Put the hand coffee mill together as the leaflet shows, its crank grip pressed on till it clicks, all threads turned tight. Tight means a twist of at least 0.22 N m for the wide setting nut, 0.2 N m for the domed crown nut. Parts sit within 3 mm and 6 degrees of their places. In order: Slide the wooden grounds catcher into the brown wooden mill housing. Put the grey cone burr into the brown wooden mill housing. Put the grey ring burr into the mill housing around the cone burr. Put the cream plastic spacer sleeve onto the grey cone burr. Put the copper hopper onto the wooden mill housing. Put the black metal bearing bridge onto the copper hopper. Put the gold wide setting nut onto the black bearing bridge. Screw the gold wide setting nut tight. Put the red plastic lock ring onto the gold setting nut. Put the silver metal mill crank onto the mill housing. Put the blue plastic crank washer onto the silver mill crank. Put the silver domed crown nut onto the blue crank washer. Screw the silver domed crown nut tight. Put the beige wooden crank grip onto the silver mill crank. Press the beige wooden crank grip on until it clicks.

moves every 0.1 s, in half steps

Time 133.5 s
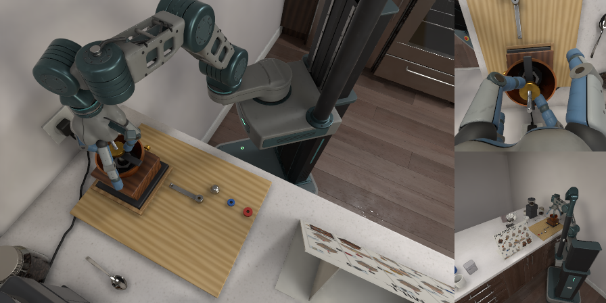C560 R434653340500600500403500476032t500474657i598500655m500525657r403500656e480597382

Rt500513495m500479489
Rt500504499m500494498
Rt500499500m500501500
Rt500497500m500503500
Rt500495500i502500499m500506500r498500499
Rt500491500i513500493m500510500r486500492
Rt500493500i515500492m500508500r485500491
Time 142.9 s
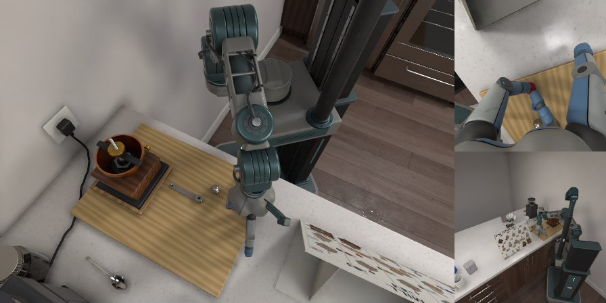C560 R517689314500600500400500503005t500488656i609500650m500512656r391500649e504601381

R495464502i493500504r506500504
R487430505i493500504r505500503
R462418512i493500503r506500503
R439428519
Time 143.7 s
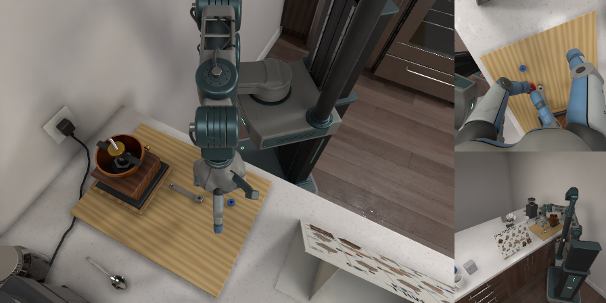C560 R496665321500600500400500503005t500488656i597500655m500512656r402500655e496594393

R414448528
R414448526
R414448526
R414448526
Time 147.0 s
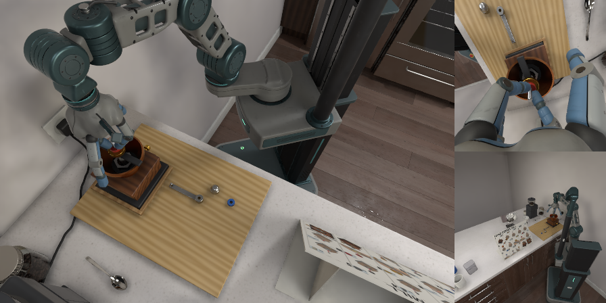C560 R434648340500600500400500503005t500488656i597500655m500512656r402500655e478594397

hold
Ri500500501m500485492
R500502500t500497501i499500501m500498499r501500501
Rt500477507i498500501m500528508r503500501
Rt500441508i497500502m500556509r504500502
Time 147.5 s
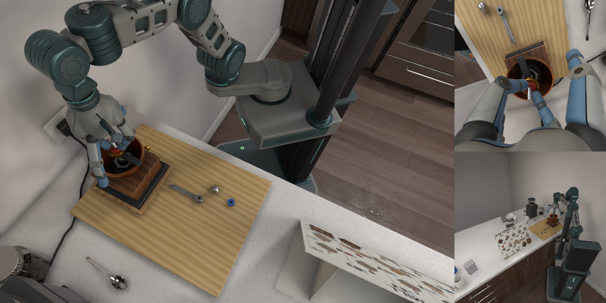C560 R434648340500600500400500503031t500474661i596500656m500524661r404500656e478594397

Rt500435503i497500501m500565504
Rt500449495m500558494
Rt500471492
hold
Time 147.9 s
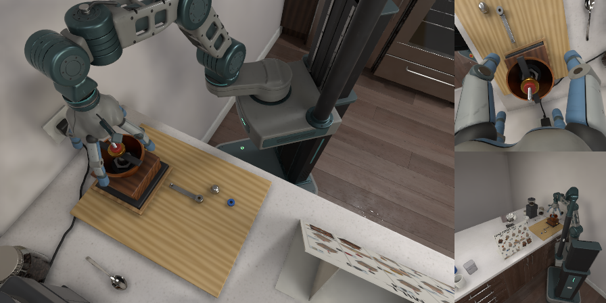C560 R434648340500600500400500503160t500410659i594500657m500589659r406500657e478594397

hold
R502460501t500504499i493500500m500496499r506500500
R508426497497500501500t500512500i487500500m500489499r512500500
R541434487491494505500t500512500i488500500m500489500r512500500
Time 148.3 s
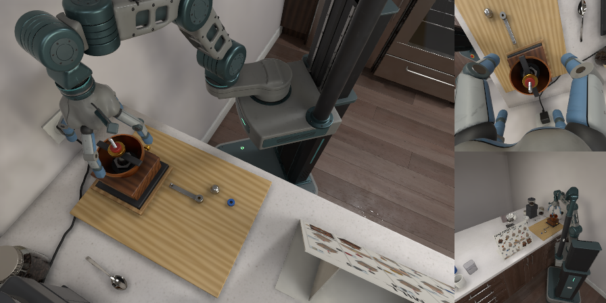C560 R435640340500600499400500503154t500414657i587500658m500587658r412500658e478594395

R571466479484486511500t500512500i488500500m500489500r511500500
R585492476479484513500t500512500i488500500m500489500r511500500e546478564
R585506476477484512500t500512500i488500500m500489500r511500500
R578530477476482509500t500512500i488500500m500489500r511500500
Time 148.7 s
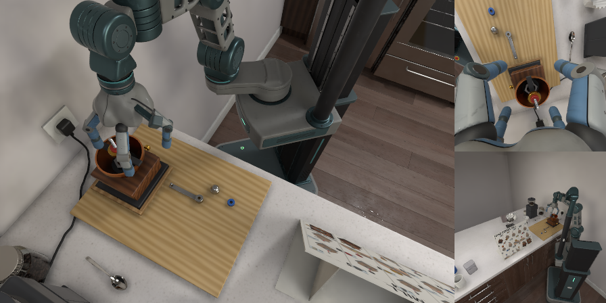C560 R452638334491598483401490492122t500431658i571500658m500572658r427500658e488589406

R577552475474480510500t500512500i488500500m500489500r511500500
R563576482474480510500t500512500i488500500m500489500r511500500
R546592490474480510500t500512500i488500500m500489500r511500500
R539598491474480508500t500512500i488500500m500489500r511500500
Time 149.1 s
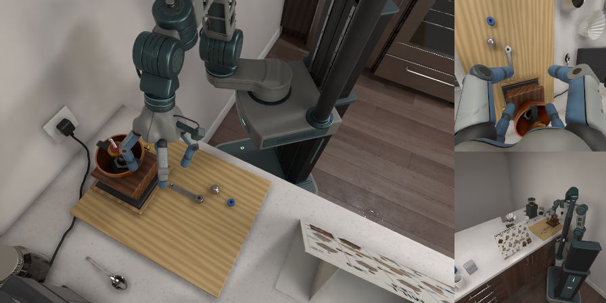C560 R464655330487593465404479481094t500447658i557500658m500559658r440500658e494587420

R539598491474482508500t500512500i488500500m500488500r511500500
R540582489488486503500t500512500i488500500m500488500r512500500
R536564487507492494500t500512500i488500500m500488500r512500500
R531550485523496488500t500512500i487500500m500487500r513500500
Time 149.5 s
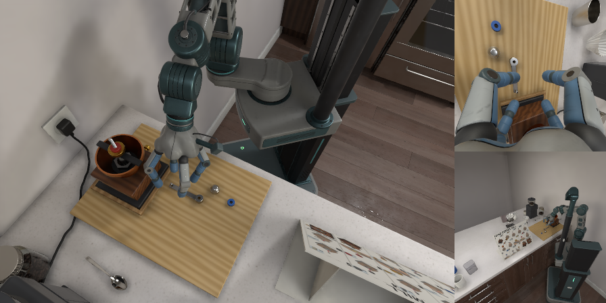C560 R472670327490592461406478473064t500462658i543500658m500545658r454500658e495587421

R531542485532498488500t500512500i487500500m500487500r513500500
R532536486535498489500t500512500i487500500m500487500r513500500
R533536484536500492500t500506500i487500500m500487500r514500500
R533536484536500492500t500505500i494500500m500489500r512500500
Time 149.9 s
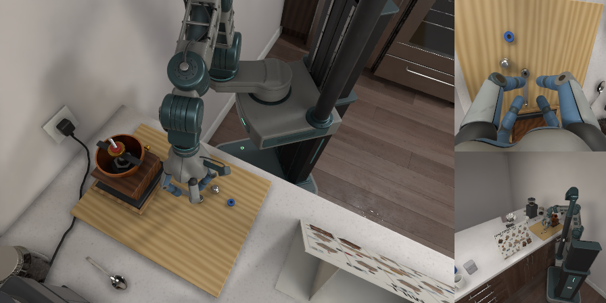C560 R479679325497599485405492469037t500474658i527500658m500530658r470500658e493590404

R533536484536500494500i495500500m500494500r507500500
R525526489524500495500t500503499i496500498m500497498r503500498
R511512496510500498500t500501500i498500500m500498500r502500500
Ri499500500m500498500r502500500
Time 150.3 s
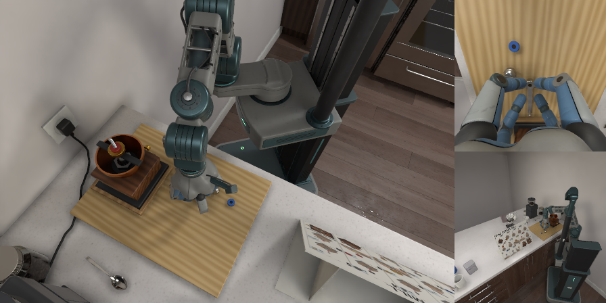C560 R483683323500600500405500468029t500477657i524500657m500525657r475500657e493594391

R499498502500500500500r501500500
hold
hold
R500514500
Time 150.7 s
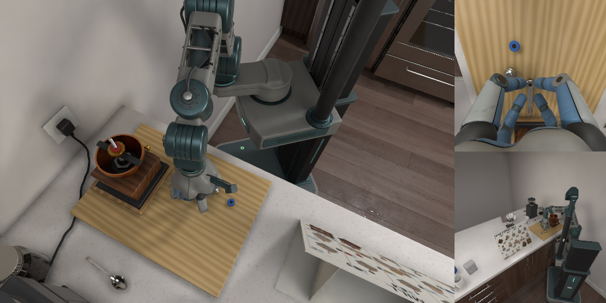C560 R483683323500600500405500468028t500477658i524500658m500524658r476500657e493594391

R501528498
R501534498
R500530500
R499520502
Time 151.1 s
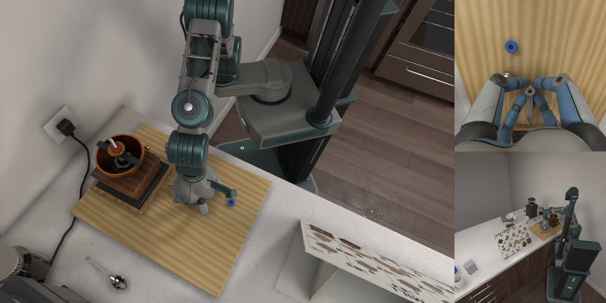C560 R483690323500600500405500468028t500477658i524500658m500524658r476500657e492595389

hold
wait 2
Rt500503500i497500500m500497500r502500500
Rt500506500i495500500m500495500r505500500
Ri495500500m500495500
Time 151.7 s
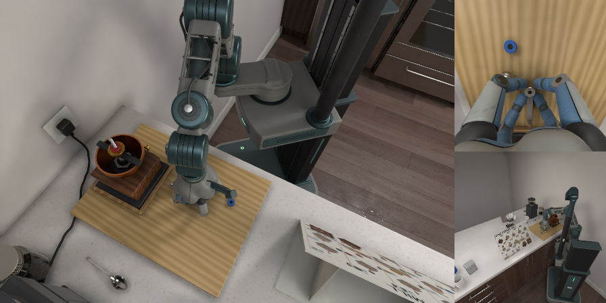C560 R483690323500600500405500468023t500479658i522500658m500521658r478500657e492595388

Rt500506500i495500500m500495500r505500500
Rt500500499i495500500m500499500r502500500
Rt500503499i498500499m500497499r502500499
Rt500509496i489500495m500488494r511500495
Rt500515493i481500489m500479489r520500489
Rt500517491i476500486m500474485r524500486
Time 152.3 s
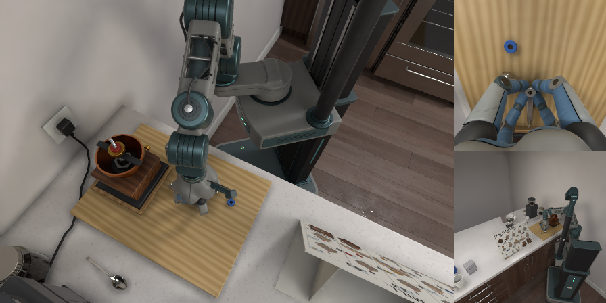C560 R483690323500600500405500468016t500483657i517500657m500518658r482500657e492595388

Ri477500486
Ri478500487
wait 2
R500460500
R500422500
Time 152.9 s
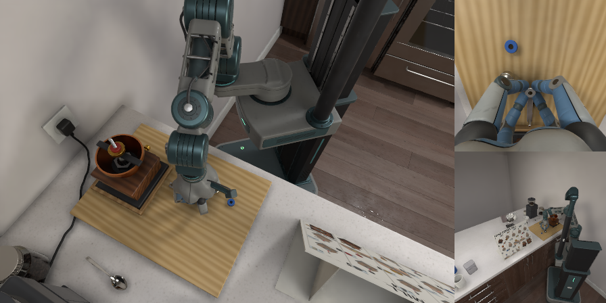C560 R483687323500600500405500468016t500484657i516500657m500518658r482500657e493595389

R500404500
R499404502
R495404502
R487406505
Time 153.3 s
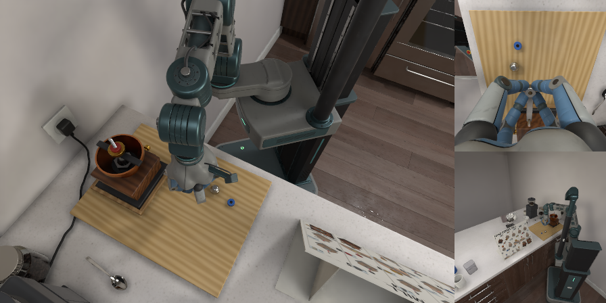C560 R483669323500600499405500468016t500484657i516500657m500518658r482500657e494591394

R469410510
R451414518502498501500
R440418522e483502504
R435422524500498500500e485500500
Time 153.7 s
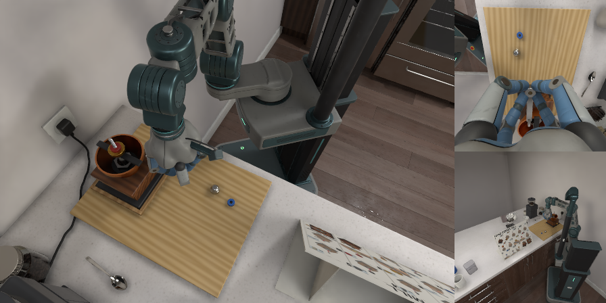C560 R474648326500600499405500467016t500484657i516500657m500518658r482500657e492590396

R429432528500498500500e487498494
R425446526502496501500
R420466528
R415482530502498501500
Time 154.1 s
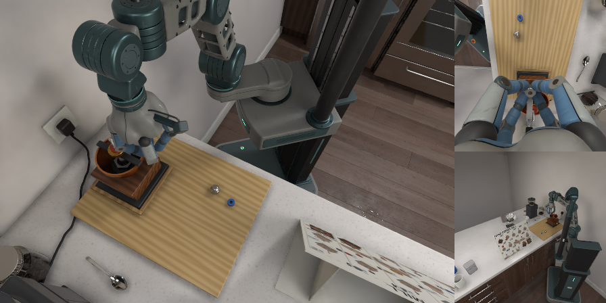C560 R458636332500600500406500465016t500484657i516500657m500518658r482500657e488591395

R417496529
R420502528500498500500
R419504530
R424504528
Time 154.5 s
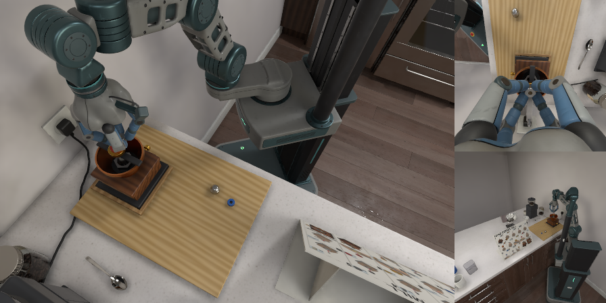C560 R441636338501600500407501464016t500484657i516500657m500518658r482500657e481593394

R452504516
R482502505501498503500t500515492i479501488m499474485r523501487
hold
Ri479501487m499474484r523501486
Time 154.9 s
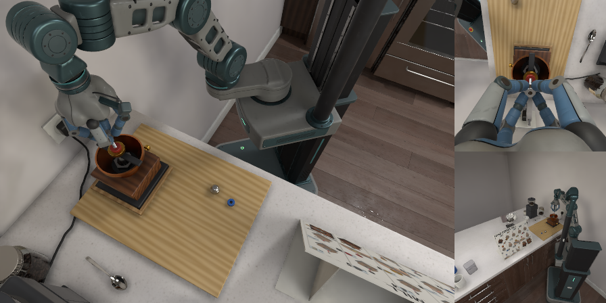C560 R435637341500600500407500463016t500484657i516500657m500518658r482500657e477595394

Ri479501487m499474484r523501486
Ri479501487m499474484r523501486
R501502498500496500500i479501488m499475485r524501487
R501506498500494500500i479501488m499475485r524501486
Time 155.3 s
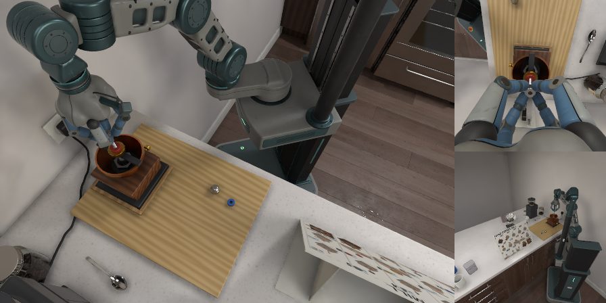C560 R435637341500600500407500463016t500484657i516500657m500518657r482500657e478595394

R500508500i479501488m499475485r524501486
R501508503i479501488m498475485r524501486
R502508501i479501488m498475485r524501486
R500506500i479501488m498475485r524501486
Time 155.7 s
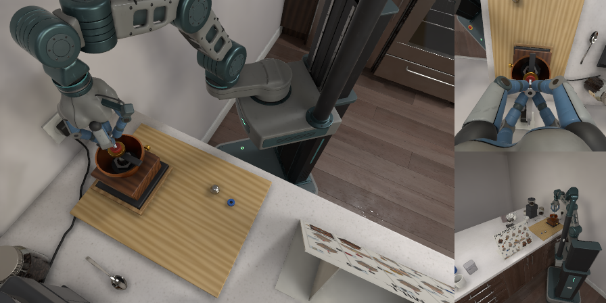C560 R435639340500600500408500461016t500484657i516500657m500518657r482500657e478594394

Ri479501488m498475485r524501486
Ri479501488m498475485r524501486
R500500500i479501488m498475485r524501486
Ri479501488m498475485r524501486
Ri479501488m498475485r524501486
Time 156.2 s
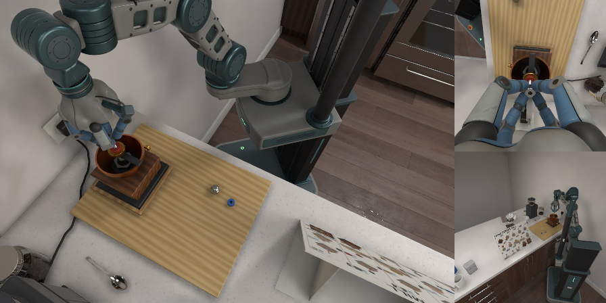C560 R435639340500600500408500461016t500484657i516500657m500518657r482500657e478594395

R500506500i479502488m498475485r524501486
R502528501i479502488m498475485r524502486
R502542501i479502488m498475485r524502486
R499536502i479502488m498475485r524502486
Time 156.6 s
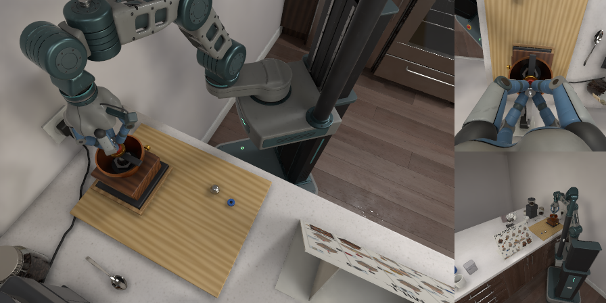C560 R435645340500600500408500461016t500484657i516500657m500518657r482500657e478594396

R500520500i479502488m498475485r524502486
R500508500i479502488m498475485r524502486
Ri479502488m498475485r524502486
Ri479502488m498475485r524502486
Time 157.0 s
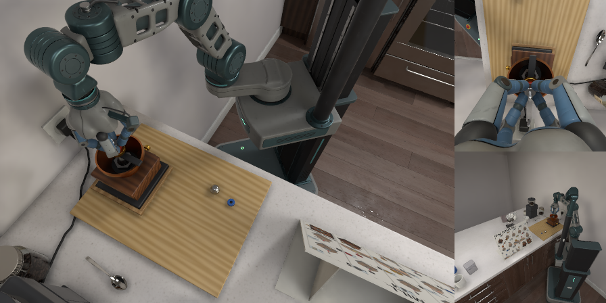C560 R435647340500600500408500461016t500484657i516500657m500518657r482500657e478594397

Ri479502488m498475485r524502486
Rt499514493i483502492m497475485r524502486
Rt500508496i492502497m498482490r510502495
Rt500483505i524501508m498508503r480501507
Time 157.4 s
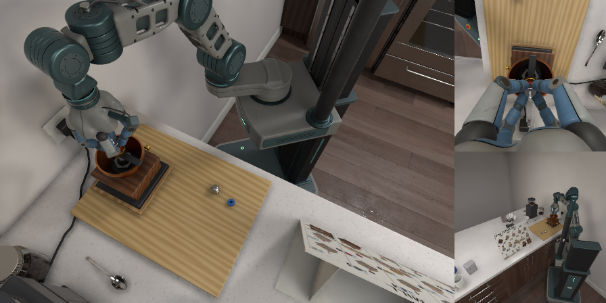C560 R435647340500600500408500461017t500483657i517500658m500518658r481500657e478594397

Rt500456508i566501504m499533508r436501505
Rt500432501i600500484m500561504r401500484
Rt500441495i579500479m500566497r420500479
hold
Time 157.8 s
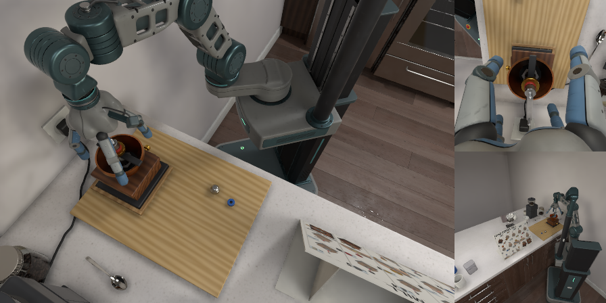C560 R435647340500600500408500461146t500413660i610500650m500578662r390500649e478594397

Rt500487496i517500488m500524494r485500490
Rm500509497r489500491
Rt500501499i507500494m500501498
R503472499t500512500m500489499
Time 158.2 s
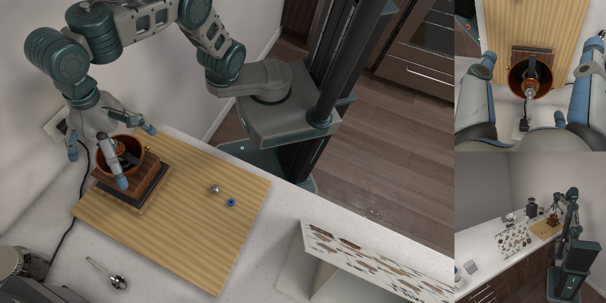C560 R435647340500600500408500461160t500408658i621500641m500591658r377500639e478594397

R510432498r498500498
R542436490492502503500t500511500i502500498m500489500
R581472481485504509500t500510500m500489500e551472549
R599512478480506511500t500510500m500489500e557472575
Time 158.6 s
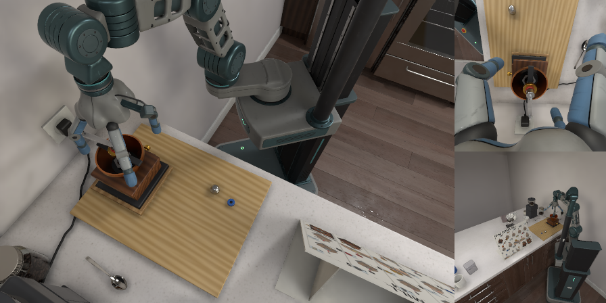C560 R446637337496600493407493463133t500424658i624500638m500576658r376500638e484591399

R598542480476506509500t500510500m500489500e552476582
R593562477476506505500t500510500m500489500
R596566476473504501500t500510500m500489500
R592568479472504499500t500510500m500489500
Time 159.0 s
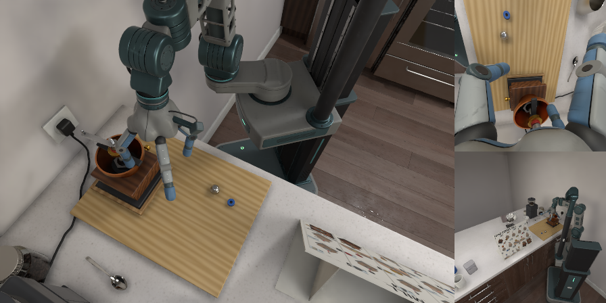C560 R465650332491597476406483469108t500437658i624500638m500563658r376500638e493587415

R592568479474504495500t500511500m500489500
R590570478473504492500t500511500m500489500
R590570478474502491500t500512500m500488500
R585566481481502489500t500512500m500488500
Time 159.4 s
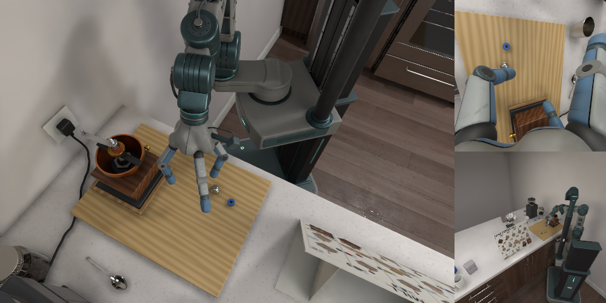C560 R484665327493591459405482475080t500451658i624500638m500550658r376500638e496586423

R576560481492500488500t500513499m500488499
R563554482509500489500t500514499m500487499
R550546485527500492500t500513500m500487500
R542540484537500495500t500511500m500488500
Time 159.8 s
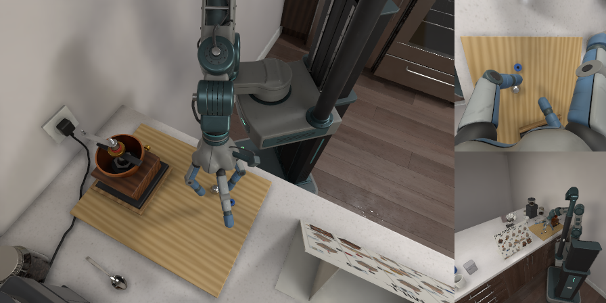C560 R496675324499595469404491475048t500468658i624500638m500535657r376500638e497587413

R540540483539498495500t500505500m500490500
R540540485540498498500t500503500m500495500
R539540486539500500500t500502499m500498499
R529530489528500501500t500507498i498500501m500493497r503500503
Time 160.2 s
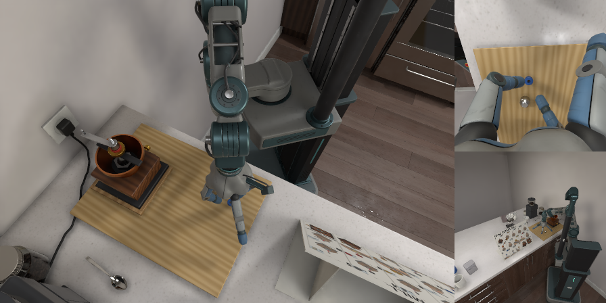C560 R504684321500600497404500473036t500473657i624500638m500528657r376500638e500591392

Rt500501500i500500499m500499500r500500501
Rt500503499i498500502m500495499r502500502
R499498502t500497501i501500500m500502502r500500499
R500500500500500500500r499500499
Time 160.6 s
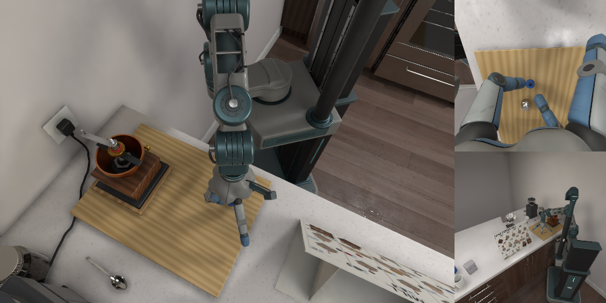C560 R505685321500600500404500473032t500475657i623500639m500525657r378500640e501592388

R500506500i501500499
R500520500
R503530499
R503522499
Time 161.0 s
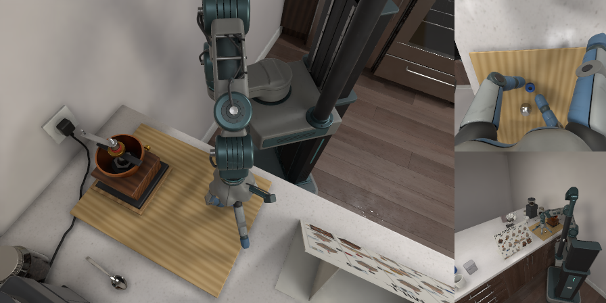C560 R505689321500600500404500473035t500473657i624500638m500527658r376500638e501592386

R500508500
hold
hold
Rt500502500m500497500
Rt500505500m500495500
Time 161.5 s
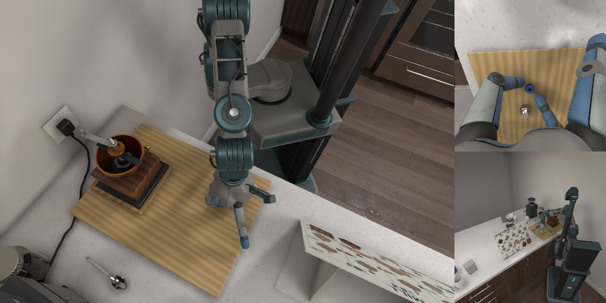C560 R505689321500600500404500473033t500474657i624500638m500526658r376500638e501593386

Rm500494500
Rt500505500m500494500
Rt500505500m500494500
Rt500505500m500494500
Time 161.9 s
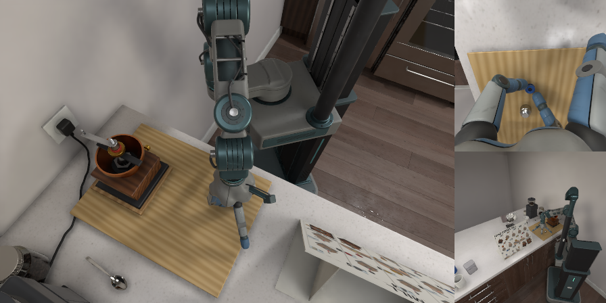C560 R505689321500600500404500473019t500481657i624500638m500519658r376500638e501593386

Rt500505500m500494500
Rt500505500m500494500
Rt500505500m500494500
Rt500501499m500497498
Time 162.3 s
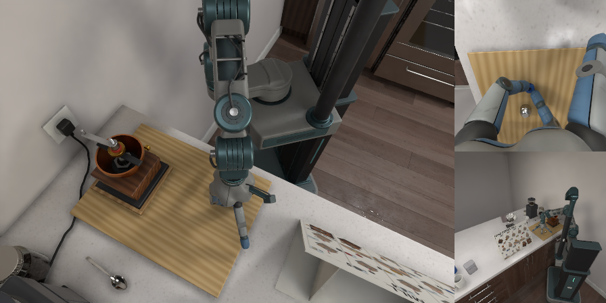C560 R505689321500600500404500473010t500485658i624500638m500514659r376500638e501593386

Rt500503497i498500501m500493495r503500503
Rt500504497i496500504m500492495r506500505
Rt500504498i494500506m500492496r507500506
Rt500504499i493500505m500494498r507500505
